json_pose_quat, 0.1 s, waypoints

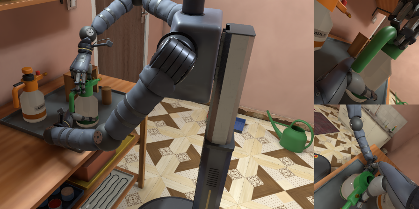R 475 -59 1012, -3 -1 -100, -4 100 0, 95, tips 12 -12 121, 24 92 126, 8 103 125, -10 40 66, -21 39 59. L 469 -58 877, -64 -74 -21, -73 67 -14, 96, tips 14 4 125, 20 -111 119, 4 -102 127, -13 -102 123, -28 -105 101. Base. Camera -32 962 1558, 16 -86 -49, -97 -21 6
{"right": {"position": [0.475, -0.059, 1.012], "rotation": [0.013, 0.020, -1.000, 0.003], "gripper": 0.095, "thumb": [0.012, -0.012, 0.121], "index": [0.024, 0.092, 0.126], "middle": [0.008, 0.103, 0.125], "ring": [-0.010, 0.040, 0.066], "little": [-0.021, 0.039, 0.059]}, "left": {"position": [0.469, -0.058, 0.877], "rotation": [0.551, 0.271, -0.729, 0.302], "gripper": 0.096, "thumb": [0.014, 0.004, 0.125], "index": [0.020, -0.111, 0.119], "middle": [0.004, -0.102, 0.127], "ring": [-0.013, -0.102, 0.123], "little": [-0.028, -0.105, 0.101]}, "base": [0.000, 0.000, 0.000]}

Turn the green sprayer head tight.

{"right": {"position": [0.476, -0.058, 1.019], "rotation": [0.011, 0.107, -0.994, -0.001], "gripper": 0.070, "thumb": [0.015, 0.002, 0.125], "index": [0.024, 0.082, 0.125], "middle": [0.007, 0.089, 0.126], "little": [-0.022, 0.040, 0.058]}, "left": {"position": [0.471, -0.059, 0.877], "rotation": [0.543, 0.285, -0.725, 0.313], "gripper": 0.080, "thumb": [0.014, -0.030, 0.127], "index": [0.021, -0.104, 0.122], "middle": [0.004, -0.077, 0.125], "ring": [-0.012, -0.097, 0.124], "little": [-0.028, -0.104, 0.102]}}
